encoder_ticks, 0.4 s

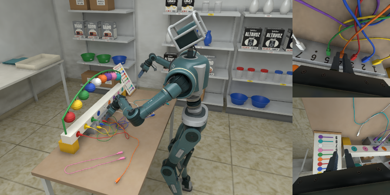R joints 20 51 -4 111 60 -84 0, 500 -343 203, 52 21 -83, -38 93 0, 22. L joints 50 33 -70 90 28 -67 60, 579 162 51, 58 1 -82, -1 100 0, 11. Torso joints 462. Base. Camera -105 1307 890, 28 -84 -46, -95 -31 -1
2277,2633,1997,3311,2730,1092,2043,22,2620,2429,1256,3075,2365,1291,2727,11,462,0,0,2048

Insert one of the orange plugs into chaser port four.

2276,2633,1998,3311,2730,1092,2043,22,2619,2431,1258,3077,2368,1295,2728,22,462,0,0,2048
